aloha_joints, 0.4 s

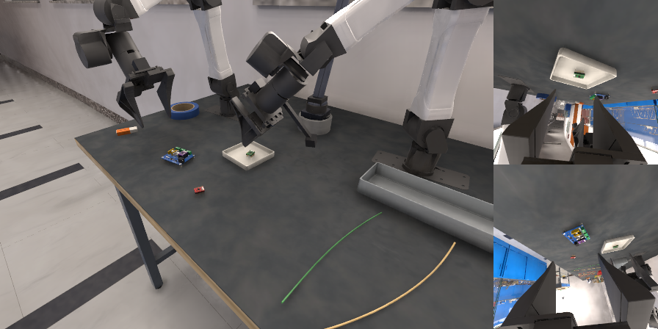R joints -8 10 101 71 51 -90, 375 -270 100, 6 62 -78, -99 14 4, 74. L joints 55 4 122 14 69 -24, 253 -47 60, 6 -69 -72, 100 7 1, 66. Camera 718 297 360, -65 -52 -55, -61 79 -2
[0.954, 0.076, 2.135, 0.237, 1.210, -0.414, 0.88, -0.137, 0.176, 1.758, 1.245, 0.894, -1.564, 0.99]

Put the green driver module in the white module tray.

[0.993, 0.069, 1.878, 0.610, 1.298, -0.508, 1.00, -0.138, 0.176, 1.757, 1.245, 0.894, -1.564, 0.99]
